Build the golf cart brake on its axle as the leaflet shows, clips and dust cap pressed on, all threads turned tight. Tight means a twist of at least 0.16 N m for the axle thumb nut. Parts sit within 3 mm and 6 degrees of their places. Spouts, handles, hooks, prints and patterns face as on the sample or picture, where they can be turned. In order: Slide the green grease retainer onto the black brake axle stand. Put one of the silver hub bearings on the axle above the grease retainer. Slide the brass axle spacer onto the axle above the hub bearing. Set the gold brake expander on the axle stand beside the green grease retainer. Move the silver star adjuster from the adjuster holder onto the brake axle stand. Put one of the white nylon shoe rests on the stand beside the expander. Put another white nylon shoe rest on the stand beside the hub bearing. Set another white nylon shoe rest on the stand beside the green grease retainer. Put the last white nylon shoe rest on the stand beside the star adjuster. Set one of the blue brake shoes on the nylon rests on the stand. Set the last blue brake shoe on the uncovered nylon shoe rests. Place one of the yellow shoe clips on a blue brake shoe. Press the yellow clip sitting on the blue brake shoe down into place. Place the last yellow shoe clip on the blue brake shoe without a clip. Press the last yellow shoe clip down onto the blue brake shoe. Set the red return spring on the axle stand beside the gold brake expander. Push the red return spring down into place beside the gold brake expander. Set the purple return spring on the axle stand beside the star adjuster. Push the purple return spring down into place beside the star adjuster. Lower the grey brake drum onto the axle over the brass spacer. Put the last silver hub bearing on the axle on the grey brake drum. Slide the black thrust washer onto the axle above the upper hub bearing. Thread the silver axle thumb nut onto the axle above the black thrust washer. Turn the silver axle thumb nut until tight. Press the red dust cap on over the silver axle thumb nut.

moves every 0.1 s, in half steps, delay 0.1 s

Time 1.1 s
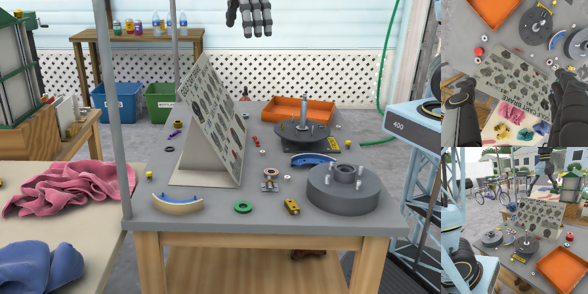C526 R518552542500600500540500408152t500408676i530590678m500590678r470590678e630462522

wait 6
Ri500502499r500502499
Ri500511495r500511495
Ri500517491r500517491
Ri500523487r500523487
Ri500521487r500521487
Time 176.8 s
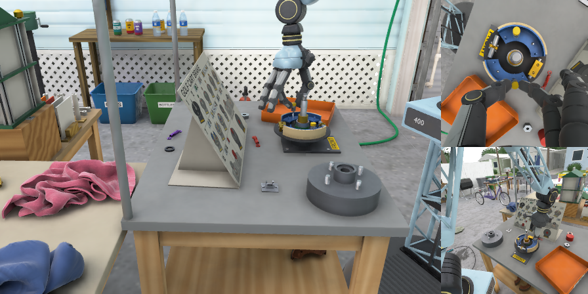C526 R560613548507598483407500462010t500483675i530599675m500517677r470598675e638467540

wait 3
R502506500498502502500
R504512502496502506500e505500514
R504514502
R502512502
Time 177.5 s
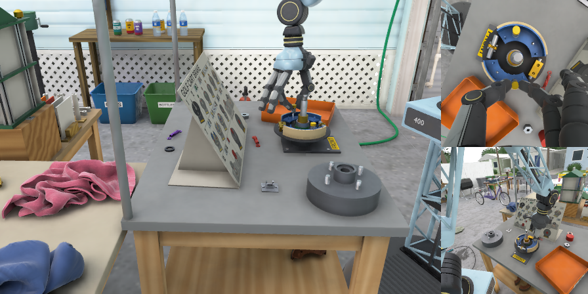C526 R560615549504598481407497463010t500483675i530599675m500517677r470598675e638467541

R500514498
R500516498
R500516500
R500514500
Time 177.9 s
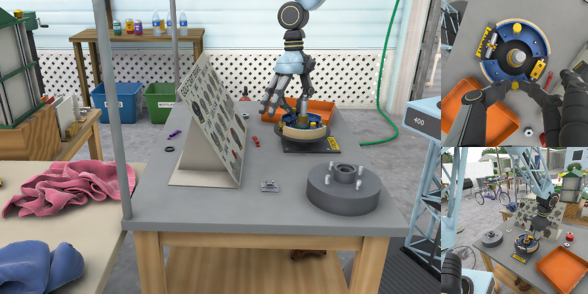C526 R560618548504598481407497463010t500483675i530599675m500517677r470598675e636468543

hold
hold
hold
hold
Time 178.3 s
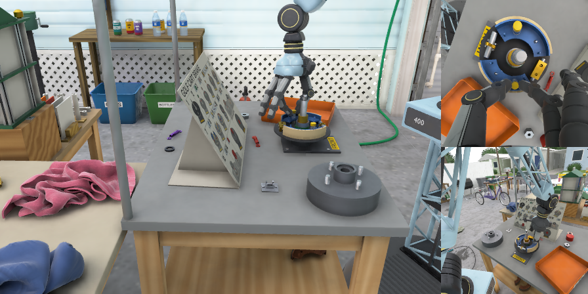C526 R560619548504598481407497463010t500483675i530599675m500517677r470598675e636468543

Rt500503499m500494498
Rt500499500m500499500
Rm500501500
Rt500499500
Rt500499500m500501500
Rt500499500m500501500
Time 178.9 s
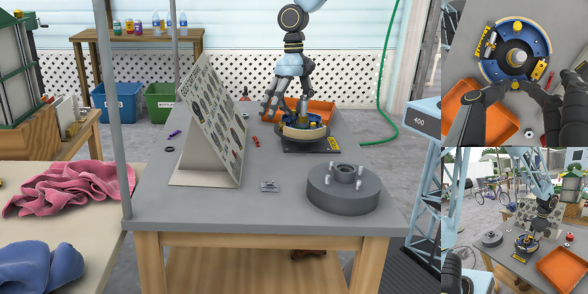C526 R560619548504598481407497463014t500481676i530599675m500519678r470598675e636468543

Rt500496500m500504500
hold
Rt500496500i500505497m500502500r500505497
Ri500515491r500514491
R500496498506500502500t500498500i500520487r500516490
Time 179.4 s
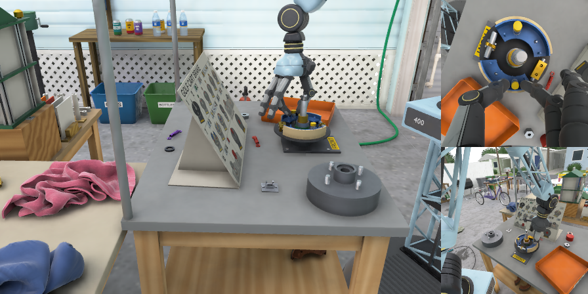C526 R560619548504598481407497463021t500477676i530603673m500522678r470603673e636468543

R498486496516500505500i500518487r500516489
R498478494524500505500i500512491r500514489
R498476496526500505500i500508494r500511492
R500484496522500503500i500505496r500507494
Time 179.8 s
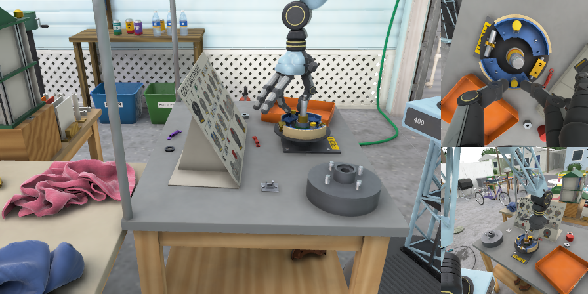C526 R560615548501600495407499463022t500476676i530622659m500522678r470621660e640465535

R500492498512500502500r500504497
Ri500501499
hold
Rt500503500m500497500
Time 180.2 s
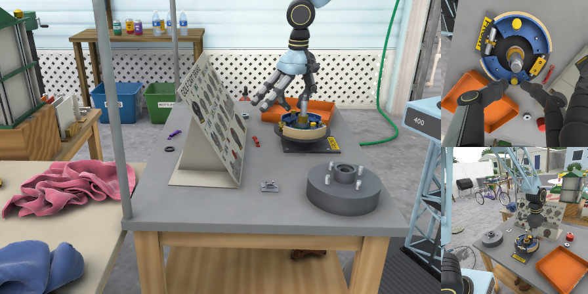C526 R560614548500600500407500463022t500476676i530624658m500522678r470625657e641465533

Rt500505500m500495500
hold
Rt500505500m500495500
Rt500505500m500495500
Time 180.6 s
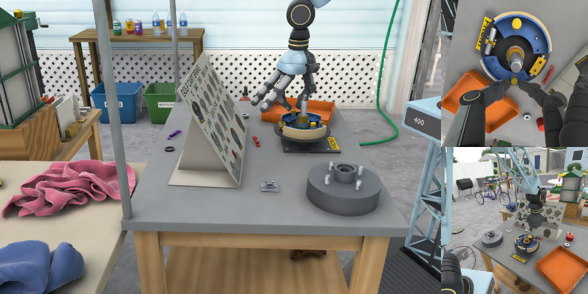C526 R560614548500600500407500463013t500481676i530623659m500517678r470625657e641465533

Rt500505500m500495500
Rt500505500m500495500
Rt500505500m500495500
Rt500505500m500495500
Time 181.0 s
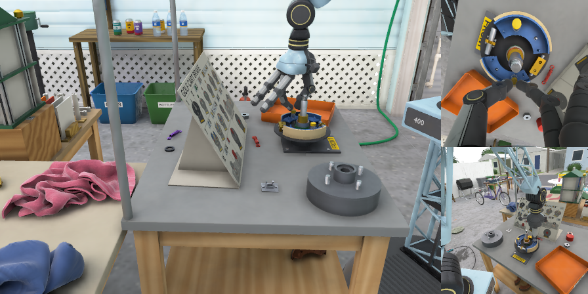C526 R560614548500600500407500463002t500486676i530623659m500511678r470625657e641465533

Rt500505500m500495500
R500504500t500503499m500494498
R500510500t500514494i500499501m500478489r500497503
R500518500t500511495i500490508m500483492r500492507
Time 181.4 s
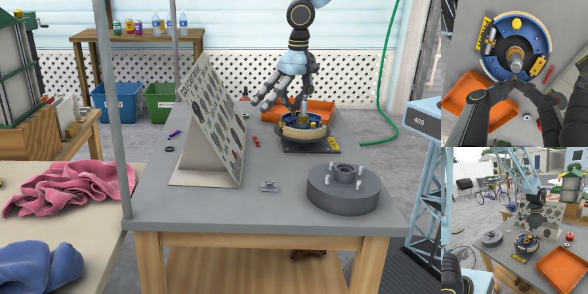C526 R560615548500600500407500463000t500489676i530623659m500508678r470624657e641465533

R502524500t500512495m500482492
R502530500t500524487i500491507m500464478r500492507
R504536500t500533479i500493505m500451464r500492506
R504540500i500493505r500493505
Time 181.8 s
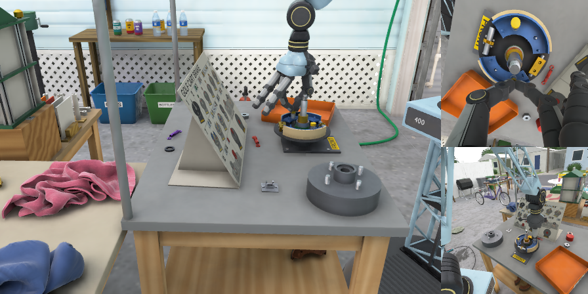C526 R559616548499600500407499463000t500491674i530613667m500508677r470615665e640465533

Ri500493504r500494504
R504532500i500495503r500494504
R504522500i500496502r500494504
R504508500i500495503r500494504
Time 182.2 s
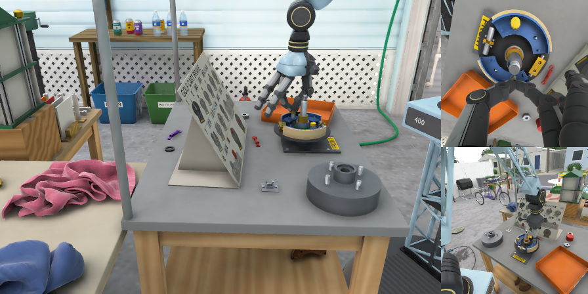C526 R559616548499600500407499463000t500491674i530606671m500508677r470607670e640465533

R504496500i500495503r500496502
R504490500t500528483i500498501m500456469r500500499
R504490500t500511493i500509494m500477486r500509494
R502490500t500490500i500515490m500505498r500519487
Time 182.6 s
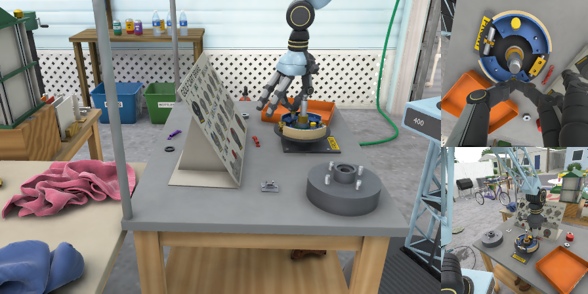C526 R560615548500600500407500463000t500492674i530603673m500508677r470606671e641465533

Rt500483502i500516489m500516501r500519486
Ri500515488r500512491
Ri500511491r500506495
hold
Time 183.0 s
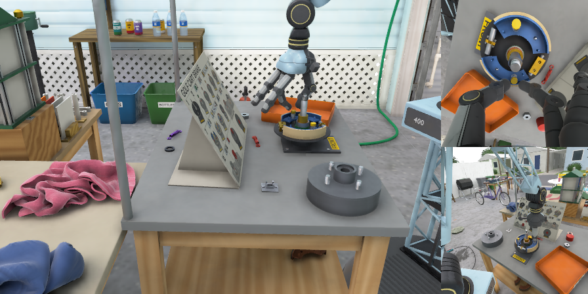C526 R560614548500600500407500463021t500477676i530621659m500522678r470624658e642464533

hold
hold
R500498500t500499500
R500496500t500498500m500502500
R498488500500494500500t500495500m500505500
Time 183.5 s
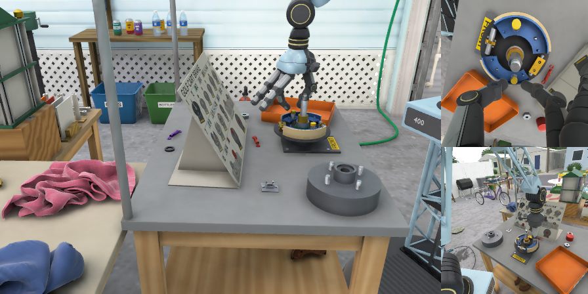C526 R560614548500600500407500463026t500474676i530625656m500524678r470624657e642464533

R496484500500488500500t500492500m500508500
R486486497500476500500t500489500m500510500
R476496495500466500500t500488500m500511500
R466504493500462500500
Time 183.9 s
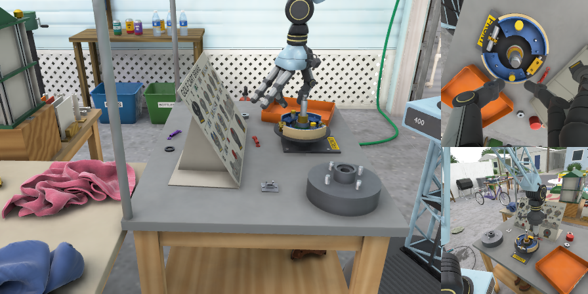C526 R557611547500600500414500448045t500465676i530625656m500533678r470624657e642464533

R464508493500462500500m500505500
R464510491500462500500
R462512493500462500500
R460514490500460500500
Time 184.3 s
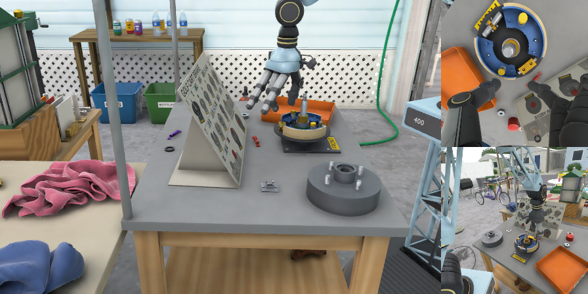C526 R549613545500600500432500426055t500460676i530625656m500538678r470624657e635467536

R458516490500460500500
R460516490500462500500
R462516493500462502500
R464518493500462502500
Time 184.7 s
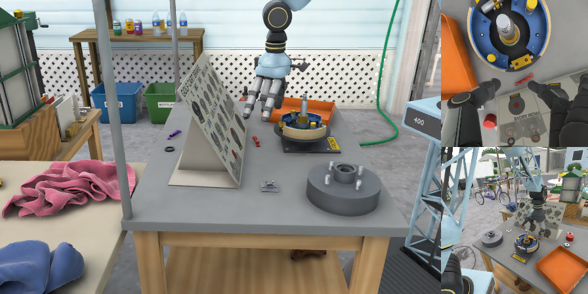C526 R541616543500600500456500410055t500459676i530625656m500538678r470624657e627471539

R464518491500462500500
R466520493500462500500
R470522493500460502500e471522527
R474526495500460502500e473522527
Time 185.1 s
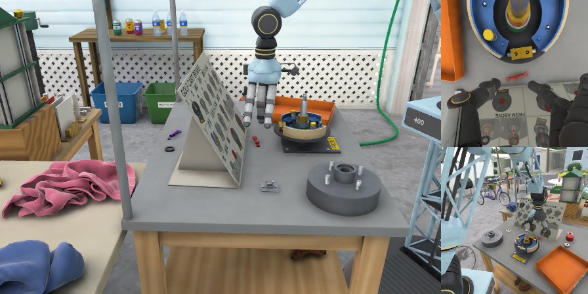C526 R534621542500600500484500401055t500459676i530625656m500538678r470624657e621475544

R478530495500462500500
R484532495500466500500
R490534498500470502500
R496530500500482502500
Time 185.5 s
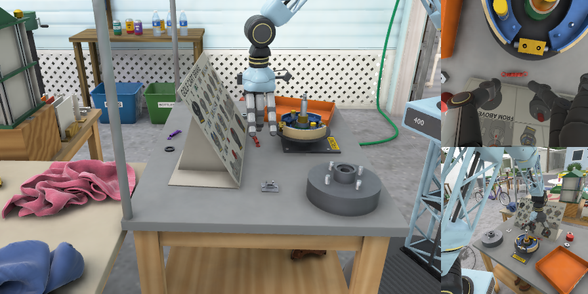C526 R530627541500600500510500400055t500459676i530625656m500538678r470624657e615480548

R500526500
R500516500
R502512500500500500500
hold
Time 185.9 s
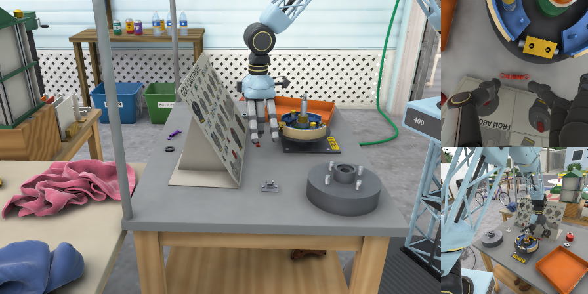C526 R530631541500600500513500401055t500459676i530625656m500538678r470624657e613482549

R500504500
hold
hold
hold
R500508500
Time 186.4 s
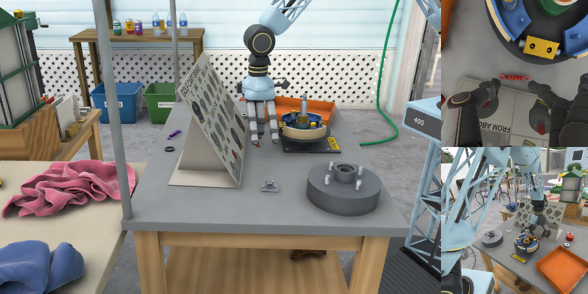C526 R530632541500600500513500401055t500459676i530625656m500538678r470624657e612482549

R500518500498500500500
R500526500
R500526500
R500524498
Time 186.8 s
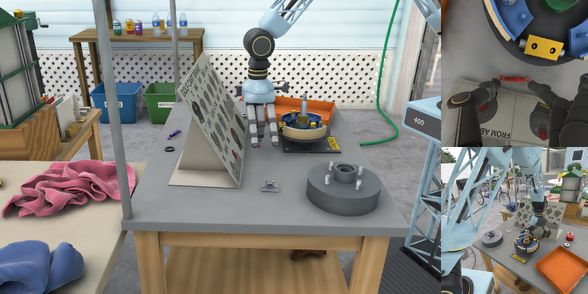C526 R530636541500600499513499401055t500459676i530625656m500538678r470624657e610484550

R502518500
hold
hold
hold
